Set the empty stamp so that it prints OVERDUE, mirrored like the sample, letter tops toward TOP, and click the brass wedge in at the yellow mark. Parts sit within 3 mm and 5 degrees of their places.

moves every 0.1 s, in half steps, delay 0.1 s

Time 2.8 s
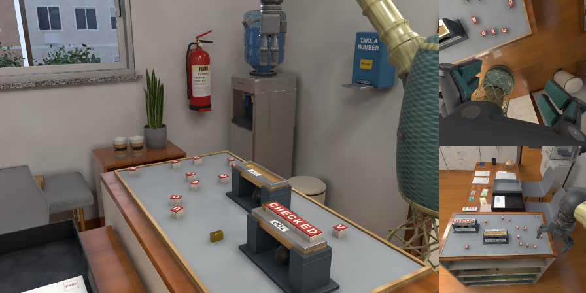C518 R540530553500600500517500599112e624451636

hold
B500500506
B500500520
R499500497 B500500537
R498500495 B500500552
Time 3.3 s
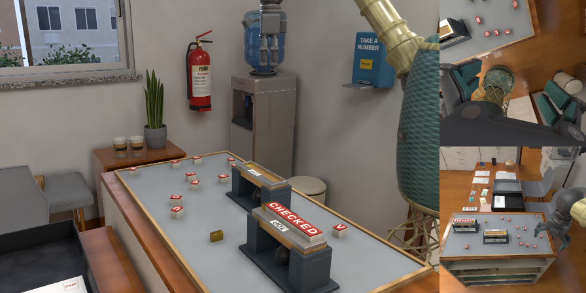C518 R538530545500600499511501599112e617451633

R498500495 B500500559
R500500496 B500500560
B500500552
B500500538
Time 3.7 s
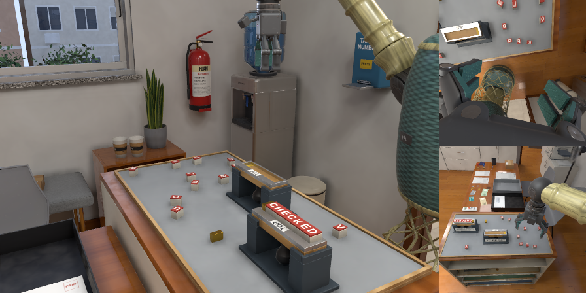C518 R534530522500600500496500600112e601451622

R501500503 B500500520
hold
R502498505
hold
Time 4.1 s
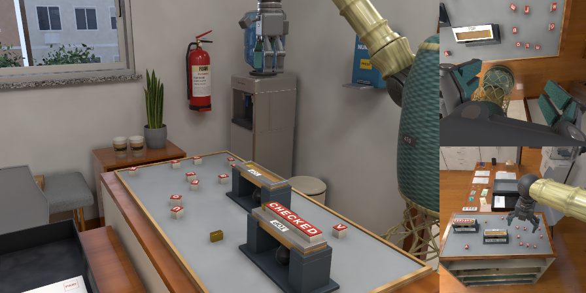C518 R534530514500600500490500600112e593451616

hold
hold
hold
R494518508500498500460
R486540518500496500460
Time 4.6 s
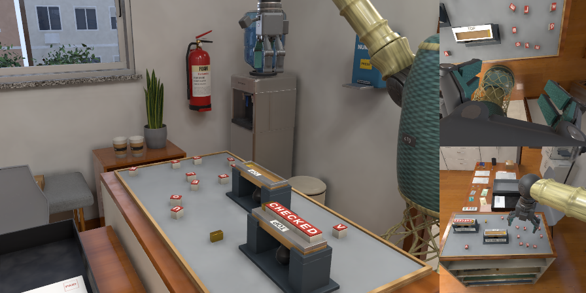C518 R534530515500600500491500600112e593451617

R476568528500494500460e476528519
R467586537500494500460e467538524
R464594542500492500474e465542525
R464596542500492500500e467542525
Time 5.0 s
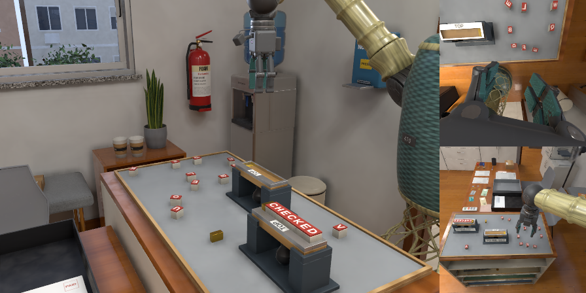C518 R528547522500600500486500599051e586459622

R465596541500492500500e468542522
R465596541500492500500e467544521
R467594542500492500500e468546519
R467592542501492503500e470544518
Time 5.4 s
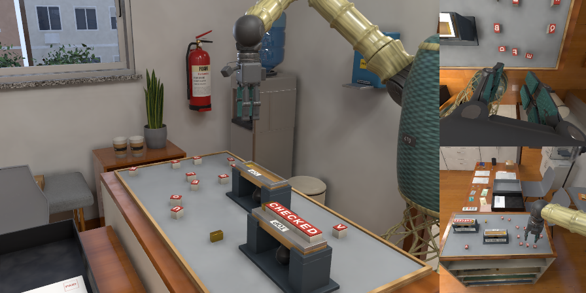C518 R521565530501600500480500598046e581467625

R470588536501492503500e472542515
R473580531500494500500e474538511
R483558520500496500500e481528506
R493536510
